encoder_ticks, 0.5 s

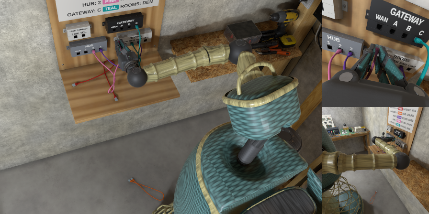R joints 82 25 85 110 0 89 95, 852 46 1085, 98 -8 -16, -8 -100 1, 12. Torso joints 694. Base. Camera -175 522 2260, 45 -35 -82, -46 -88 12
2986,2334,3014,3298,2045,3062,3128,12,694,0,0,2048

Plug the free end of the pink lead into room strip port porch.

2979,2408,3030,3338,2192,2971,3080,0,694,0,0,2048
